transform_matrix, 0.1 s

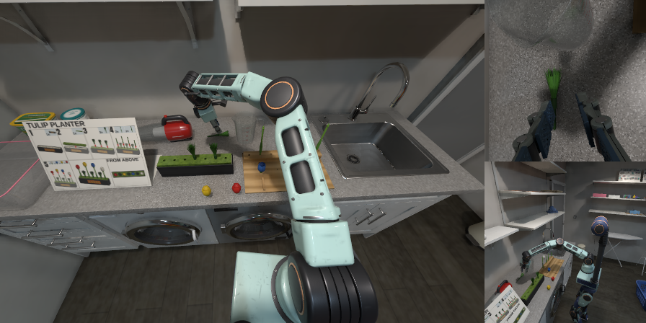R 652 323 126, 38 -14 -92, -86 -41 -29, 32. Base. Camera -3 141 652, 64 6 -77, 9 -100 0
matrix: 0.339 -0.863 0.375 0.652 -0.901 -0.413 -0.135 0.323 0.271 -0.292 -0.917 0.126; gripper: 0.032
base: 0.000 0.000 0.000

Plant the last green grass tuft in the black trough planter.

matrix: 0.223 -0.902 0.370 0.676 -0.954 -0.280 -0.107 0.330 0.200 -0.329 -0.923 0.100
